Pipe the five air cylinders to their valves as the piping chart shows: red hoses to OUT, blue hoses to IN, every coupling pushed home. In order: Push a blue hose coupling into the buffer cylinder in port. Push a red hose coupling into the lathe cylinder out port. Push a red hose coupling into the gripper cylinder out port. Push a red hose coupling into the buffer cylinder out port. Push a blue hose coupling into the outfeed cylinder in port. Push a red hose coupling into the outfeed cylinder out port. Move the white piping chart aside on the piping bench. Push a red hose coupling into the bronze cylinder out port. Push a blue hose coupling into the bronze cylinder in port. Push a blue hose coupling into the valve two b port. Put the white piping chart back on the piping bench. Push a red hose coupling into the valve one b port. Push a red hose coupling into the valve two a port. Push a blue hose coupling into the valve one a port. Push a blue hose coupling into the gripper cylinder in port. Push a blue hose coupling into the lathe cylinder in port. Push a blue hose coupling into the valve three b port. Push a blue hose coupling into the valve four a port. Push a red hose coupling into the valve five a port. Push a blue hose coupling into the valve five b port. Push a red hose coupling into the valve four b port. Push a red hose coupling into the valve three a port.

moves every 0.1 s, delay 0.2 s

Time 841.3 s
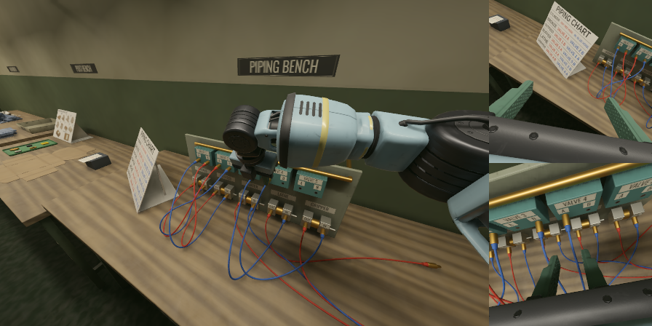C529 R510571349523587544589500454034e570522298 L372538301509554584599500490110e370522180

R480496462e489491497
R482496466
R485495472
R489498479
R494499489
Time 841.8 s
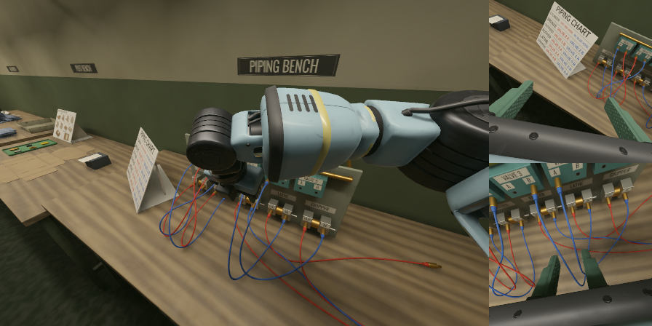C529 R500568328523587544589500454034e564517297 L372538301508554584599500490110e370522179

R498500497
R500500500500500501500
hold
hold
hold
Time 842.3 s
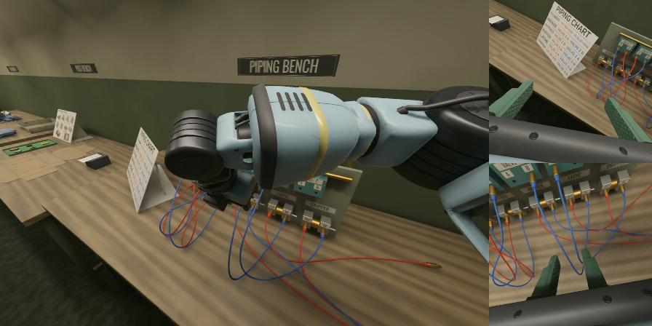C529 R497568324522587544589501454034e563517297 L372538301509554584599500490110e370522179

B501502496
B504507490
B507513481
B509518473
B512522466
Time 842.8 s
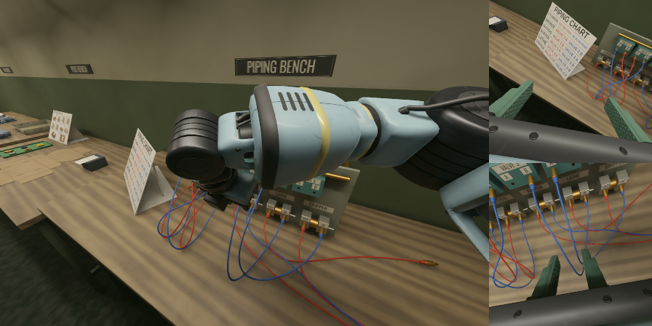C529 R497568324522587544589501454034e562517297 L372538301508554584599500490110e369522180

B515526460
B517530455
B518532451
B519534448
B520535446
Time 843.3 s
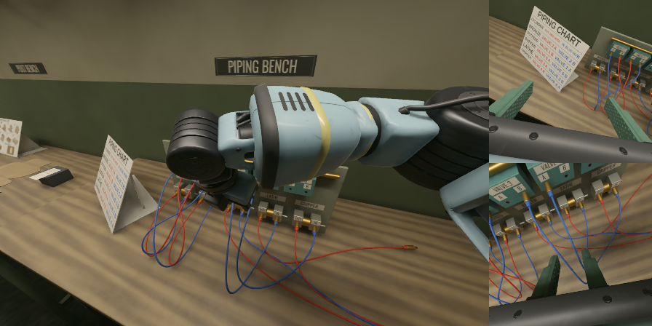C529 R497568324522587544589501454034e563517297 L372538301508554584599500490110e370522180

B520535446
B520534447
B519533449
B517531453
B515527457
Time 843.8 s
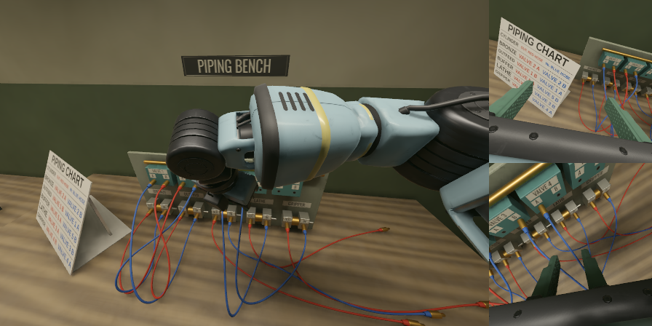C529 R497568324522587544589501454034e563517297 L372538301509554583599500490110e370522179

B514524463
B511520469
B508515477
B505510484
B503505492
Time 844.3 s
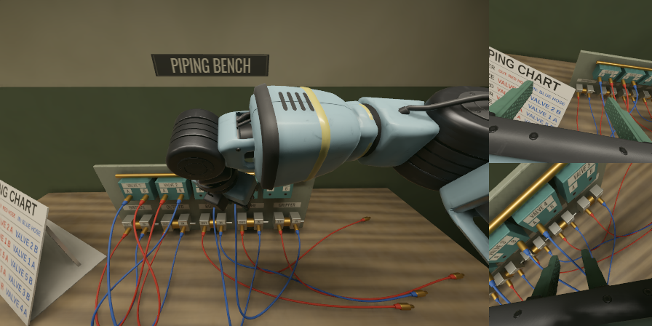C529 R497568324522587544589501454034e563517296 L372538301509555583599500490110e370522179

hold
hold
hold
hold
hold
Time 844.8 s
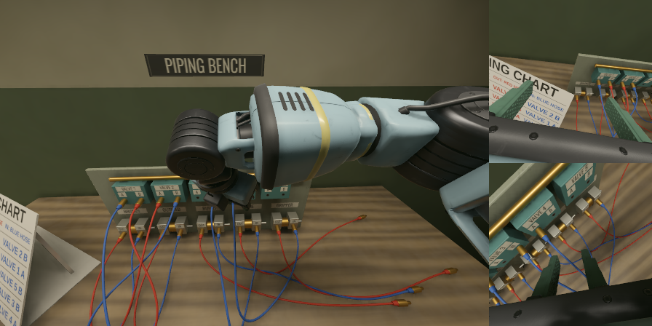C529 R497568324522587544589501454034e562517297 L372538301509554584599500490110e370522180

hold
hold
R511503498500503500500
R522507495500506500500
R535511493500509500500e526496498
R545513491500511500500e532490493
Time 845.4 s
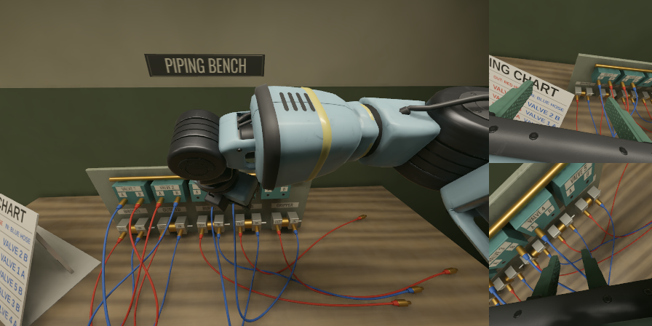C529 R501569324523587544587501451034e566517297 L372538301509554584599500490110e370522179

R549514490500512500500e535495493
R548515489499513499500e536503495
R548516489499513499500e536507495
R548514490500513499500e537506492
R549514490500513500500e537507490
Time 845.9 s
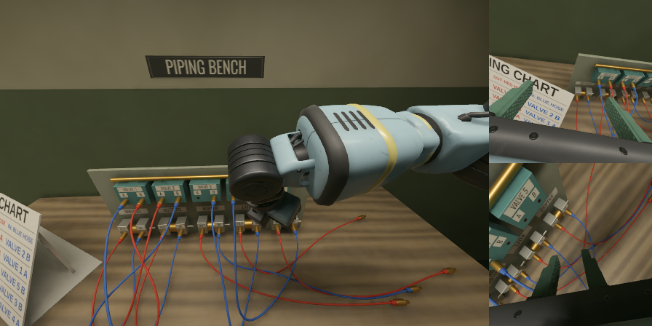C529 R525577319533587537575501433034e585517294 L372539302509554583599500490110e370522180

R549514489500513500500e538508487
R548515489499513499500e537509486
R548515490499513499500e536509484
R548515490500513500500
R547515489500513500500
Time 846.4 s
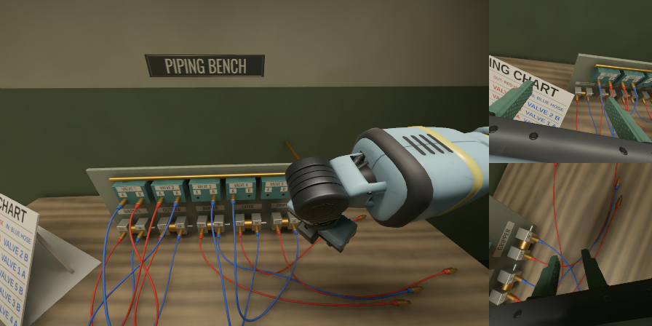C529 R552584313541587528556501417034e606521286 L372538301509554584599500490110e370522180

R547517489500513499500
R546518490500513499500
R545521490499512500500e531516473
R545523490499512500500e528516472
R543525491500513499500e525519474
